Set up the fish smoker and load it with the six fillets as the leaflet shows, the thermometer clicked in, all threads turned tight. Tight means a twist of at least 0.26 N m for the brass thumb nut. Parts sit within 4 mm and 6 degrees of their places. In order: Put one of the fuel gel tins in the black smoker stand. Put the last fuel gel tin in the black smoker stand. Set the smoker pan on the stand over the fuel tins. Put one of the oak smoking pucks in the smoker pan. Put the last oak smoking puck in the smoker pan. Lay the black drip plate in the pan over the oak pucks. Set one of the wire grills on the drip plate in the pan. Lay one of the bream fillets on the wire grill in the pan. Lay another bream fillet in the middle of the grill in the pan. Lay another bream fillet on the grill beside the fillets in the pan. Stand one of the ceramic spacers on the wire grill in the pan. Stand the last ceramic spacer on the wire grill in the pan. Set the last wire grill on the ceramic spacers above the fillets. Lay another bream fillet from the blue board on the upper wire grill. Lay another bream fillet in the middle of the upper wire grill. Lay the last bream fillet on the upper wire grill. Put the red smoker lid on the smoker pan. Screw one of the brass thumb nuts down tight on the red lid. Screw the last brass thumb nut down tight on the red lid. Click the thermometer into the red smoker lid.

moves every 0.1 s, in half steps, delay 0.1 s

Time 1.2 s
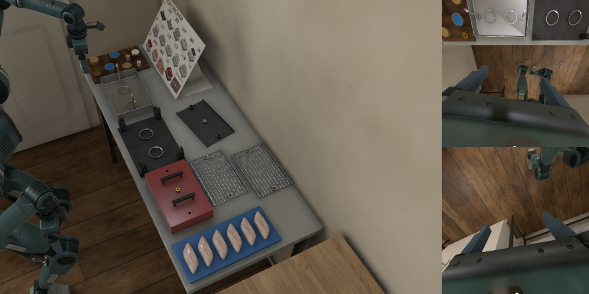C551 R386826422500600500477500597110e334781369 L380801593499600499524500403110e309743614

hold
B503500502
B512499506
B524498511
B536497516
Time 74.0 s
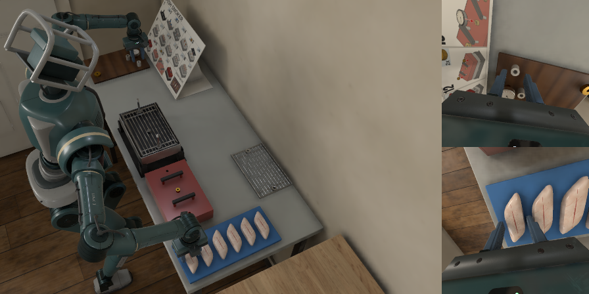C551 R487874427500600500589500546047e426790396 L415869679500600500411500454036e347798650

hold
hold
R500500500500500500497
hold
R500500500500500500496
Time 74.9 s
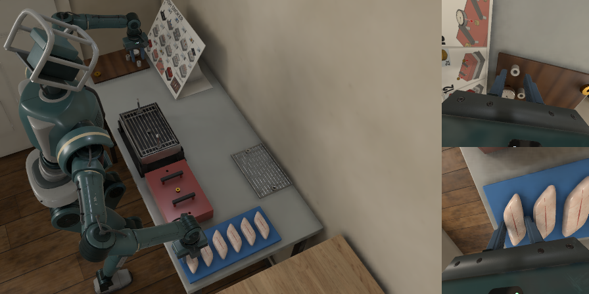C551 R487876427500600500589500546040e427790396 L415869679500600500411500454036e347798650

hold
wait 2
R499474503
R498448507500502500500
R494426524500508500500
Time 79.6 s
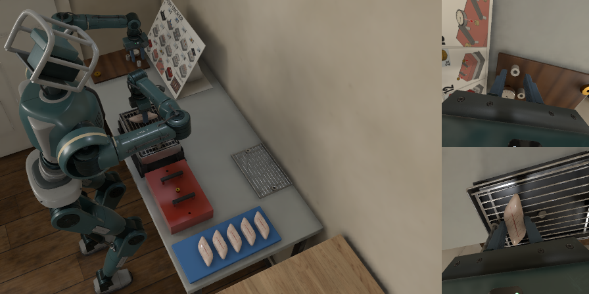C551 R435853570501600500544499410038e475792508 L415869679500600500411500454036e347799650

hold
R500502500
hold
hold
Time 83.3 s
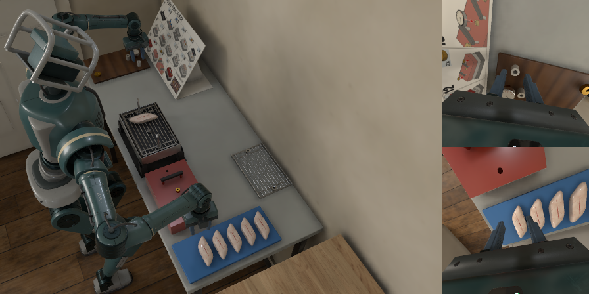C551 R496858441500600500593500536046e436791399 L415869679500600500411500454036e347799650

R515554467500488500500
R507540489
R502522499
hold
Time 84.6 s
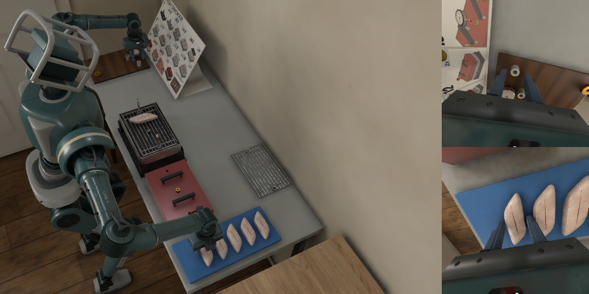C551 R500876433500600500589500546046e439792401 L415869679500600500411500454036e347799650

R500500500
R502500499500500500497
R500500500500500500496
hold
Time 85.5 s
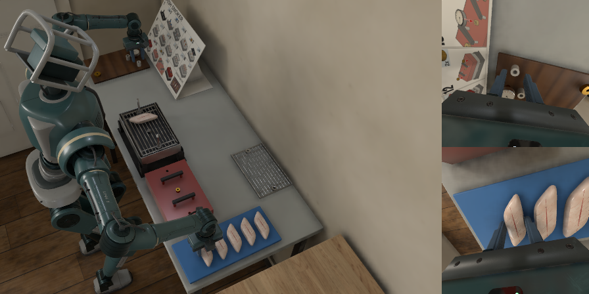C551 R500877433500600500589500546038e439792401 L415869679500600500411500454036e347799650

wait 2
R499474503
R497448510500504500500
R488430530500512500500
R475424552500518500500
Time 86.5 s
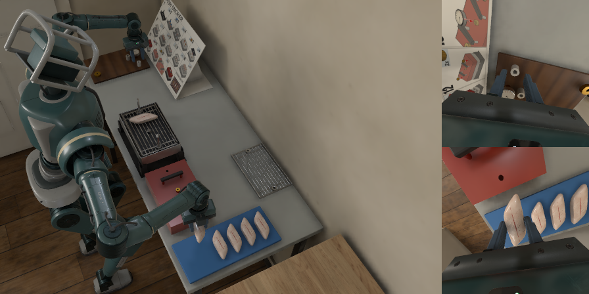C551 R492856449501600500596499528038e437791400 L415869679500600500411500454036e347799650

R456468593501534502500
R456470593502536499500
R455472596502536499500
R455472596501536502500
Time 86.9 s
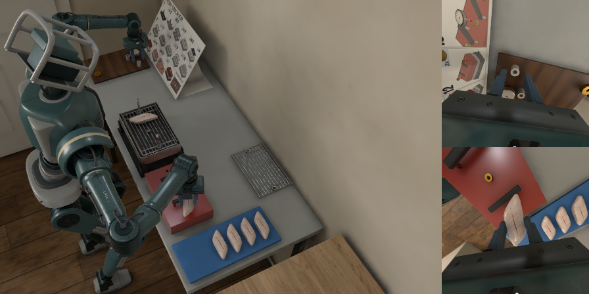C551 R483848469501600500600499502038e446792404 L415869679500600500411500454036e347799650

R455472596501536502500e574502556 Le498500501
R454474594502536499500e574494566
R456472593500536500500
R455474596501536502500
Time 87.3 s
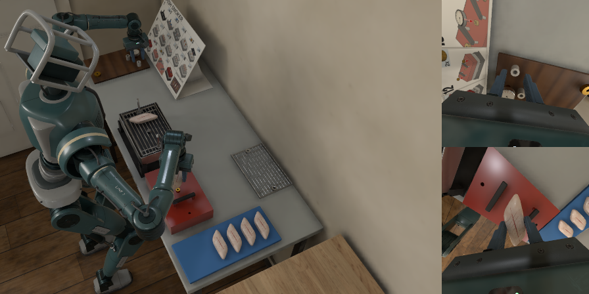C551 R473842490501600500597499476038e462793416 L415869679500600500411500454036e347799650

R457474595503536501500
R454474594503536501500
R454472594501536502500e552482615
R455472596500536500500e542474619
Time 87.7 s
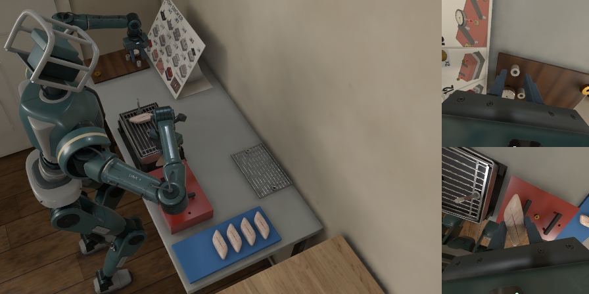C551 R463836511501600500587499451038e477792438 L415869679500600500411500454036e347799650

R455472596500536500500e531472617
R454474594500534500500e518472617
R454480594501534502500
R454488594503536501500
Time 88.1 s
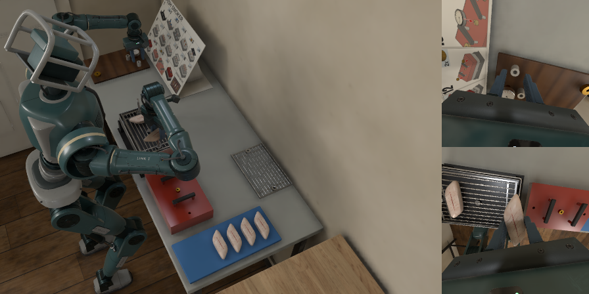C551 R453830532501600499571498429038e484786466 L415869679500600500411500454036e347799650

R456510593502536499500
R459532586500532500500
R470560562500522500500
R483576534502512499500
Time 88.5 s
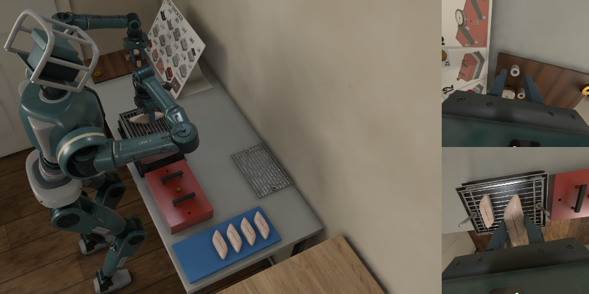C551 R443832552501600499550498414038e482784489 L415869679500600500411500454036e347799650

R494570513503506501500
R499548503
R500524500
hold
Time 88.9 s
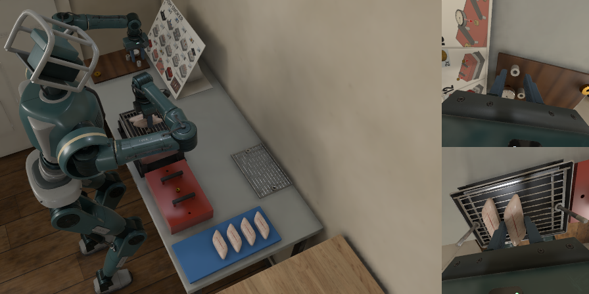C551 R441846557501600499545499411038e481791494 L415869679500600500411500454036e347799650

hold
hold
R502516499500502500500
R502532499500504500500
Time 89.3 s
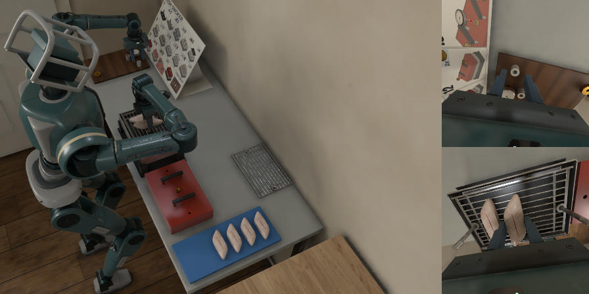C551 R441847557501600500545499411038e481792494 L415869679500600500411500454036e347799650

R502534499
R502526499
R500516500
R501506502500502500508
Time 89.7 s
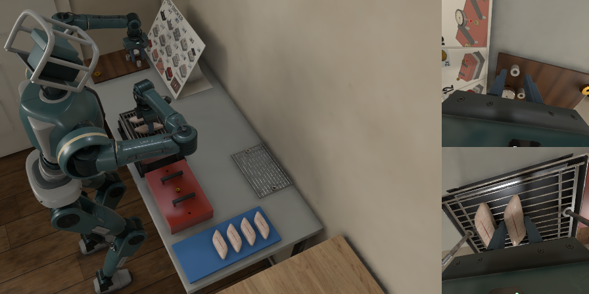C551 R442854557501600499543499410038e481795494 L415869679500600500411500454036e347799650

hold
hold
hold
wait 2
R499474498 L500490500
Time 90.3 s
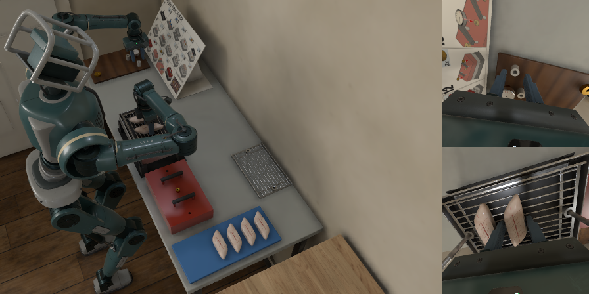C551 R442854557501600499542499409046e481796494 L415869679500600500411500454036e347799650

R501446497500498500500 L500484500
R510422486499494498500 L500496500
R520412469500488500500 L500512500
R535422444500478500500 L500512500
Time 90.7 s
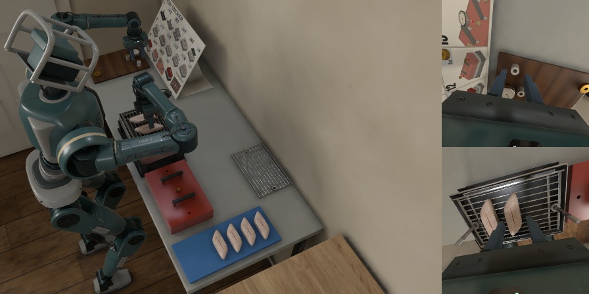C551 R443841555501600499545499411046e481790493 L415868679500600500411500454036e347798650

R547446425500470500500
R553470414500466500500
R556488411500464500500
R556504409498464501500
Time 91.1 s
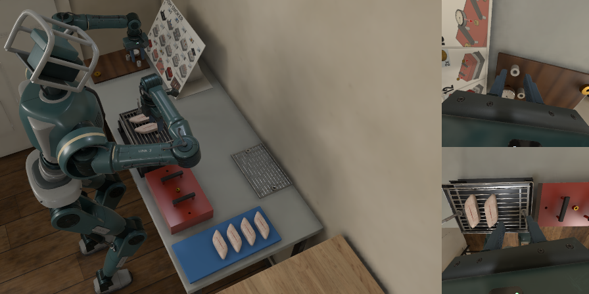C551 R453831538501600500565500424046e484785474 L415869679500600500411500454036e347799650

R557514408497464499500
R557518408499464498500e474516384
R556520409500464500500e463512390
R556522409498464501500
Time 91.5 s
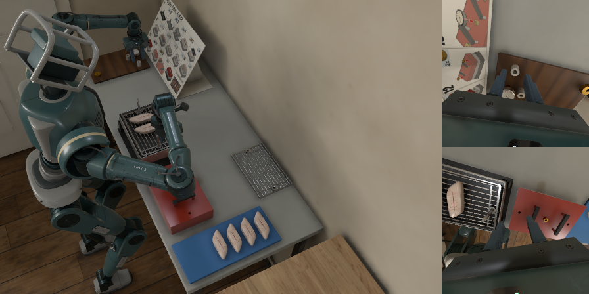C551 R466833517501600500583500444046e481789448 L415869679500600500411500454036e347799650

R556522409497462499500
R557522408499462498500
R556522409500464500500
R556522409500464500500
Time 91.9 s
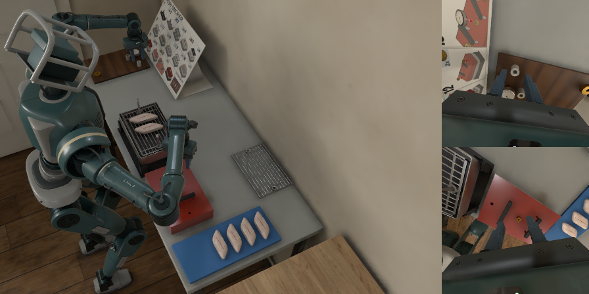C551 R478839497500600500595500469046e470792426 L415869679500600500411500454036e347799650

R556522409499462498500
R557520408497462499500
R556520409497464499500
R556522409500464500500
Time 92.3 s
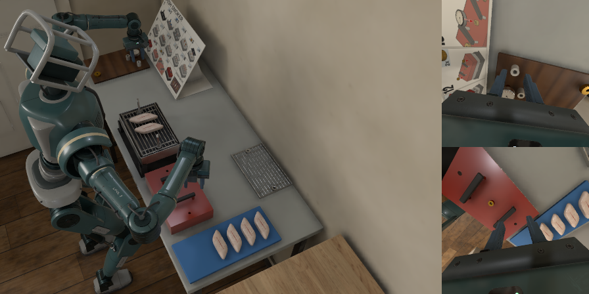C551 R490843477500600500600500496046e457793412 L415869679500600500411500454036e347799650

R556522409500462500500
R556526409499462498500
R554530411499464498500
R552540416498466501500
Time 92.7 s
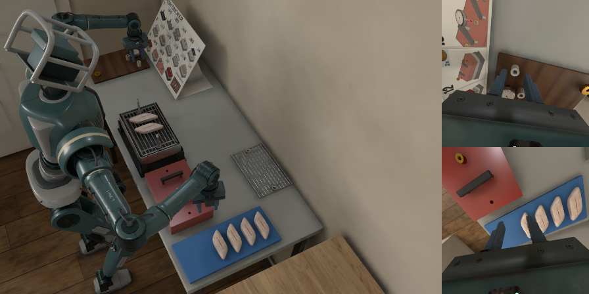C551 R502849457500600501597500524046e448793406 L415869679500600500411500454036e347799650

R548554422498468501500
R537568439499474498500
R525576459499482498500
R512566481
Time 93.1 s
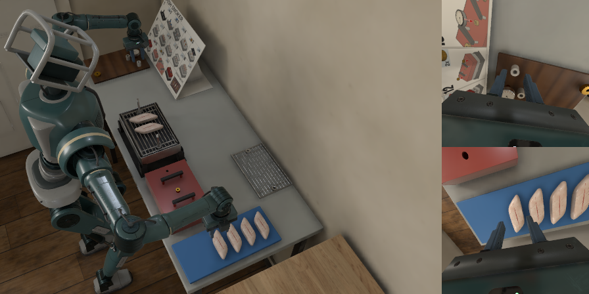C551 R512862441500600500590500543046e447793405 L415869679500600500411500454036e347799650

R504546494
R500524500
R499508503500498500500
hold
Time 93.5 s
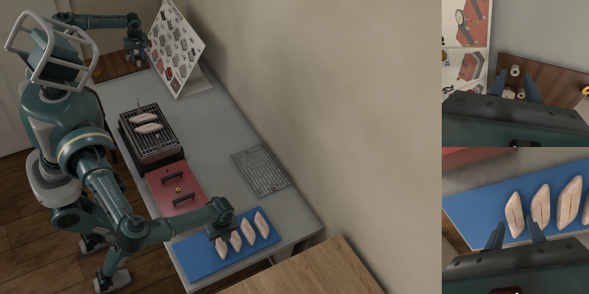C551 R513870440500600500589500545046e449795406 L415869679500600500411500454036e347799650

R500498500500500500500
hold
hold
R500514500
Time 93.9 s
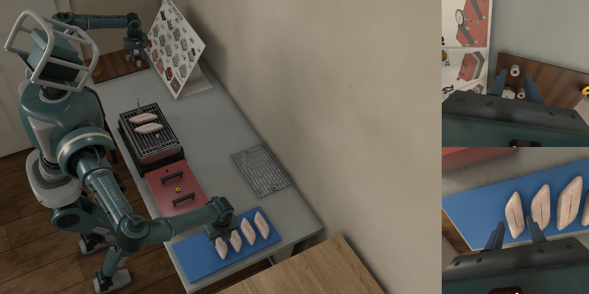C551 R513870440500600500589500546046e449795406 L415869679500600500411500454036e347799650

R500526500
R498530501
R500524500
R500514500
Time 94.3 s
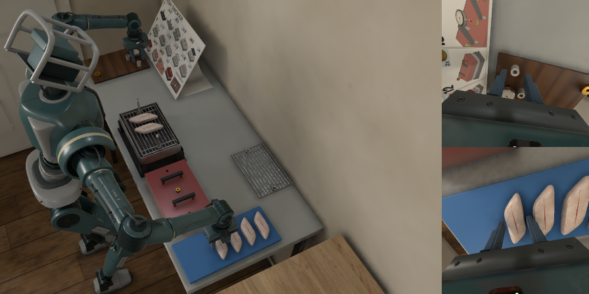C551 R513875440500600500589500546046e450796407 L415869679500600500411500454036e347799650

hold
hold
R500500500500500500497
R500500500500500500496
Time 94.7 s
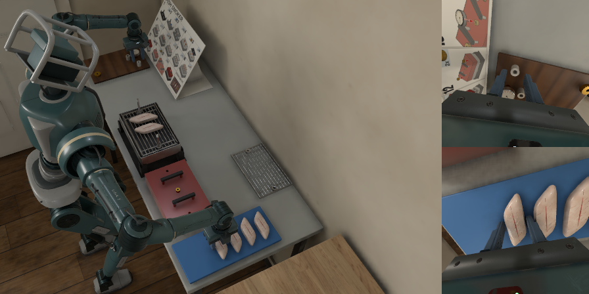C551 R513876440500600500589500546046e451796407 L415869679500600500411500454036e347799650

hold
R500498500500500500497
hold
hold
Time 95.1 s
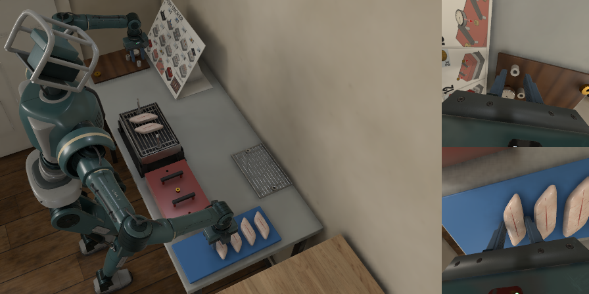C551 R513876440500600500589500546040e451796407 L415869679500600500411500454036e347799650

R500500500500500500497
hold
R500500500500500500496
R500500500500500500509
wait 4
R496474508500504500500
R491450516500508500500
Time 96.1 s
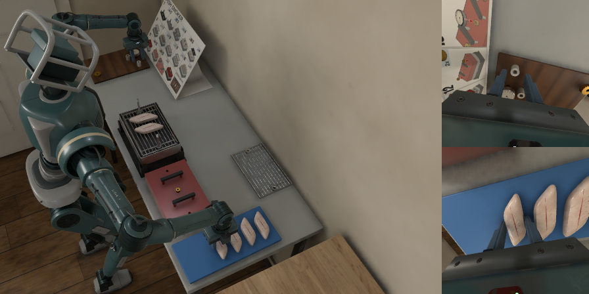C551 R513876440500600500589500546038e451796407 L415869679500600500411500454036e347799650

R478436538500516500500
R463432561500526500500
R453436575500532500500
R451446580500536500500
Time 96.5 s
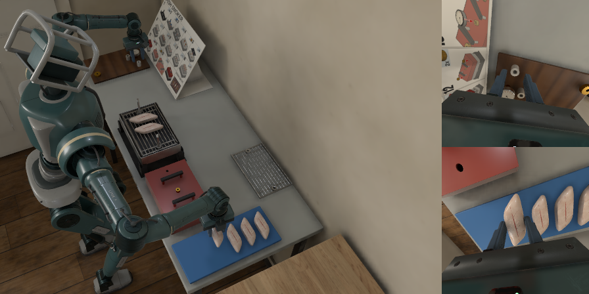C551 R508863448500600500594500534038e448794406 L415869679500600500411500454036e347799650

R448452584501538502500
R447454586503538501500
R447458586502538499500
R447460586500538500500
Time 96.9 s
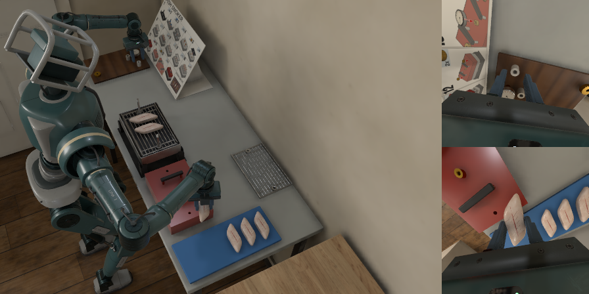C551 R496852466501600500600499507038e451794407 L415869679500600500411500454036e347799650

R447460586501538502500
R445460587503538501500e550500543
R445460587502538499500
R447460586501538502500
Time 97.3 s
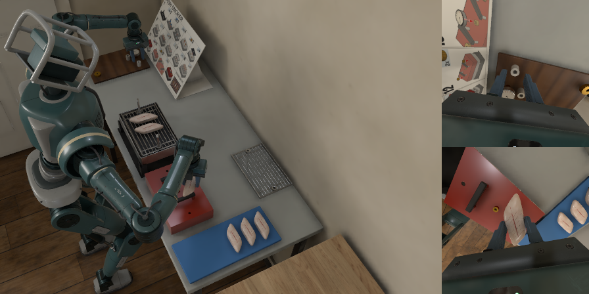C551 R484843485501600500598499479038e460795415 L415869679500600500411500454036e347799650

R448462588501540502500
R448462588500540500500
R445460587500538500500e555482590 Le500502500
R445460587501538502500
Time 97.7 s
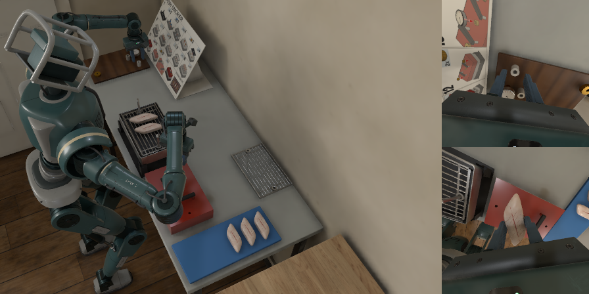C551 R473835504501600499588499452038e473795431 L415869679500600500411500454036e347799650

R447462586501540502500
R447464586503540501500e530462602
R446474584502538499500e518448600
R446488584500538500500e511462605
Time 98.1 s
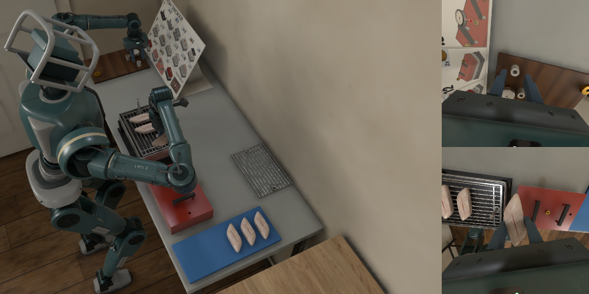C551 R461826523501600500570499428038e482788454 L415869679500600500411500454036e347799650

R450522578501536502500e506490596
R459556567503530501500
R473578542502520499500
R487586522500510500500
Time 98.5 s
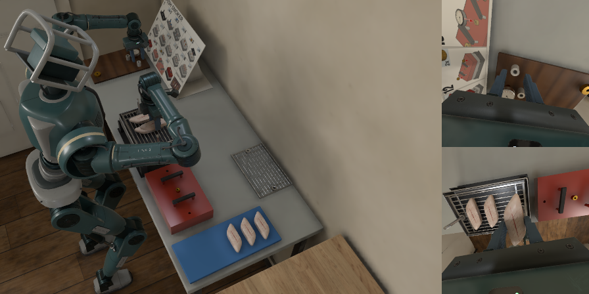C551 R450830540501600499549499413038e484784475 L415869679500600500411500454036e347799650

R495572508
R500550500
R499524498
hold
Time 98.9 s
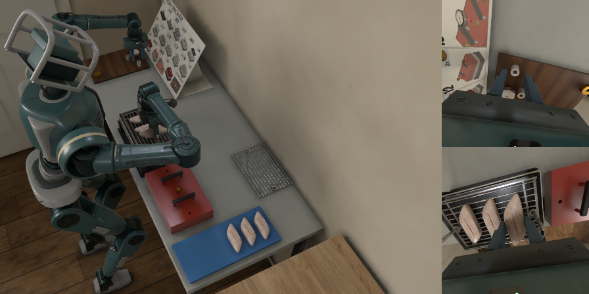C551 R448846543501600499545499411038e484792479 L415869679500600500411500454036e347799650

R500500500
hold
R502502499
R500516500500502500500
R501530502
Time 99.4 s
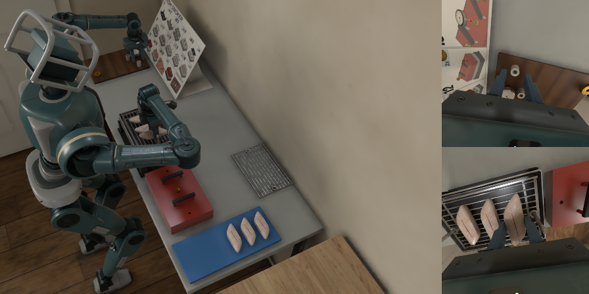C551 R448847543501600499545499411038e484793479 L415869679500600500411500454036e347799650

R501532502503502501500
R500526500
R500516500
R500506500500500500510
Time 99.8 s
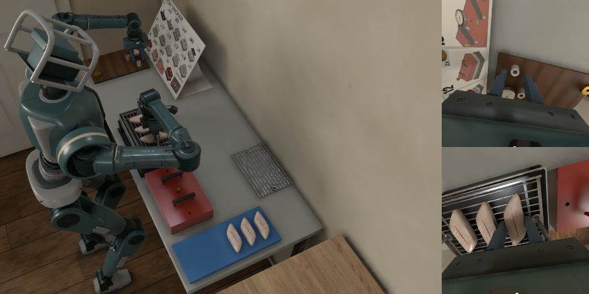C551 R448853543501600500544500410038e484797478 L415869679500600500411500454036e347799650

R500502500500500500508
hold
hold
hold
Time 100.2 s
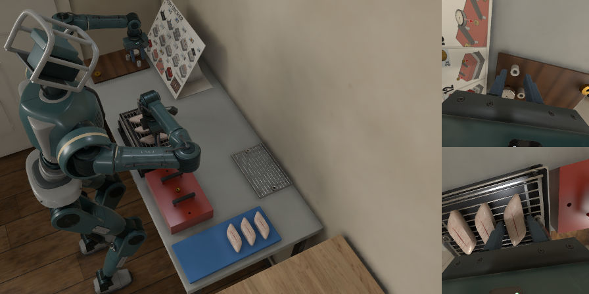C551 R448854543501600500544500410048e484797478 L415869679500600500411500454036e347799650

hold
hold
hold
R500474500 L502514499
R500444500 L503526501
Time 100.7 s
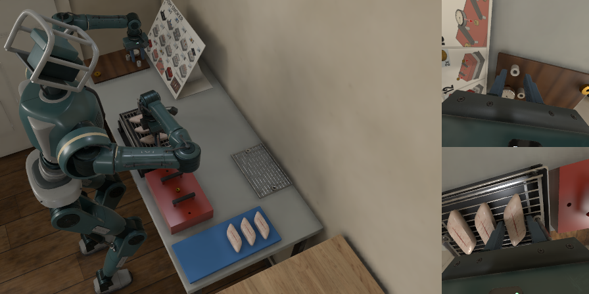C551 R448854543500600500544500410046e484797478 L415869679500600500411500454036e347799650

R500418500 L502530499
R506404498498498501472 L500526500499500498479
R528418494497486499500 L500514500
R550446492500474500500
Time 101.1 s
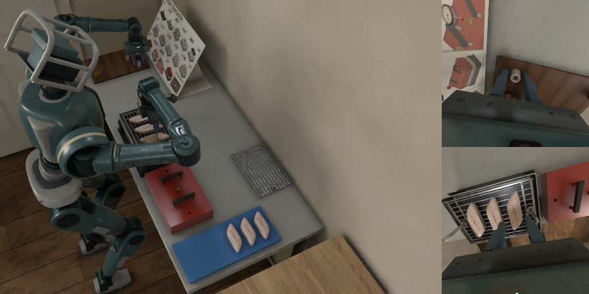C551 R449835543501600500546499411037e484789478 L415875679500600500411500454027e348801650

R564480489500466500500
R568510487500462500500
R568528487500462500500
R570536487500462500500 L498500501500500500495
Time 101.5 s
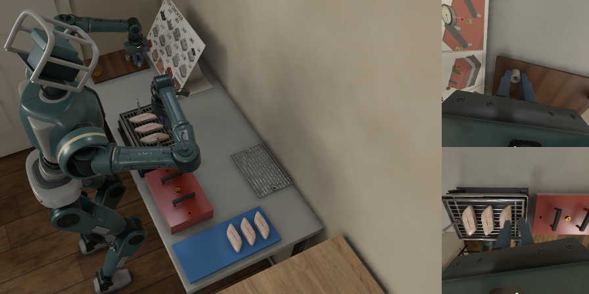C551 R463832541500600500567500426018e484787471 L415875679500600500411500454019e348801650

R570538487499462498500
R570538487499462498500 L500500500
R569538489502462499500
R569538489502462499500
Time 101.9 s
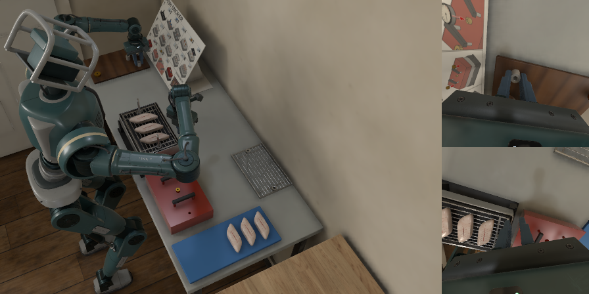C551 R479841538500600500585500448018e484792465 L415875679501600500411500454019e348801650

R570538487499462498500
R568538487499462498500
R568538487500462500500
R570536487502462499500
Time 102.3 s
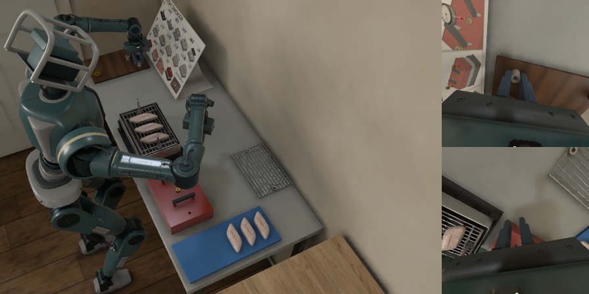C551 R494849535500600500597500474018e484796462 L415875679500600500411500454019e348801650

R570536487501462497500
R568538487499462498500
R568538487500462500500
R568538487500462500500
